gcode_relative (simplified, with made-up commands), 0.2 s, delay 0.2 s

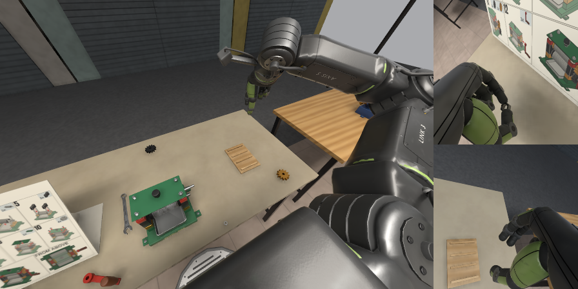R 414 -333 1156, 1 0 -100, 82 -57 1, 38, tips 15 21 124, 23 74 125, 6 73 125, -10 40 66, -21 39 59. L 278 508 830, 0 -1 -100, -31 -95 0, 2, tips 18 -34 106, 18 -58 108, 7 -44 65, -10 -41 58, -22 -41 53. Base. Head -28 47. Camera 91 -36 1423, 60 -32 -73, -47 -88 0

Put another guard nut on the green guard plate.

T1 G91 G1 X-0.2 Y-0.3 Z0.0 A0.0 B0.0 C0.0 S37.8
T2 G91 G1 X9.5 Y-33.5 Z40.6 A0.0 B-0.1 C6.7 S0.0
